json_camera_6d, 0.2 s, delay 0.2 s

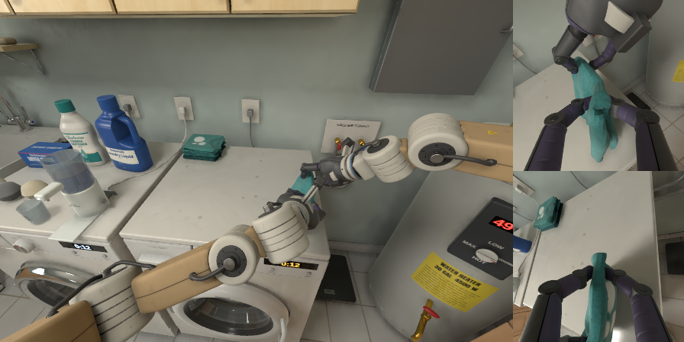R 148 19 591, -41 18 89, 83 48 29, 3, tips 0 -12 145, 0 8 145. L 127 73 519, 39 -8 92, 78 55 -29, 3, tips 0 12 144, 0 -8 144. Base. Head -3 36. Camera 492, 0 -81 -58
{"right": {"position": [0.148, 0.019, 0.591], "rotation": [0.377, -0.860, 0.343, 0.829, 0.479, 0.289], "gripper": 0.003, "thumb": [0.000, -0.012, 0.145], "index": [0.000, 0.008, 0.145]}, "left": {"position": [0.127, 0.073, 0.519], "rotation": [0.486, -0.830, -0.275, 0.782, 0.553, -0.287], "gripper": 0.003, "thumb": [0.000, 0.012, 0.144], "index": [0.000, -0.008, 0.144]}, "base": [0.000, 0.000, 0.000], "head": [-0.050, 0.621]}

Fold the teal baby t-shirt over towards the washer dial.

{"right": {"position": [0.136, -0.002, 0.578], "rotation": [0.302, -0.891, 0.339, 0.891, 0.390, 0.231], "gripper": 0.000, "thumb": [0.000, 0.005, 0.137], "index": [0.000, -0.014, 0.133]}, "left": {"position": [0.116, 0.053, 0.505], "rotation": [0.328, -0.918, -0.221, 0.865, 0.386, -0.321], "gripper": 0.000, "thumb": [0.000, -0.004, 0.137], "index": [0.000, 0.014, 0.132]}, "base": [0.000, 0.000, 0.000], "head": [-0.050, 0.621]}
